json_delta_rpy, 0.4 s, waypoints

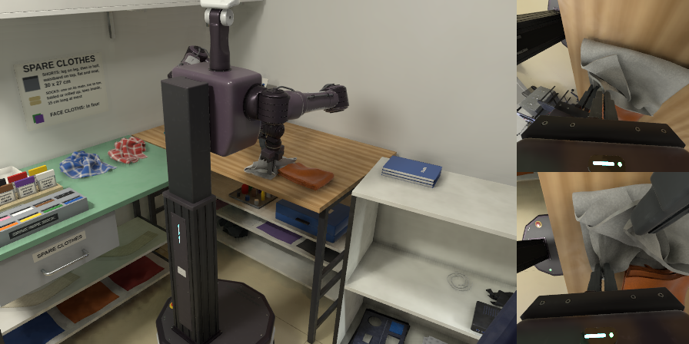R 378 18 832, 4 10 -99, 100 1 4, 4. L 420 91 900, -23 -44 -87, 96 3 -27, 3. Base. Camera -988 -1050 1661, 69 58 -43, 65 -76 2

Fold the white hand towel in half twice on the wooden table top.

{"right": {"position": {"x": -2.0, "y": -6.1, "z": -2.8}, "rotation": {"roll": 0.1, "pitch": 0.0, "yaw": 0.0}, "grip": 0.00}, "left": {"position": {"x": -0.1, "y": -0.3, "z": 0.0}, "rotation": {"roll": 0.1, "pitch": 0.0, "yaw": 0.0}, "grip": 0.05}, "base": {"forward": 0.0, "left": 0.1, "turn_left": 0.0}}
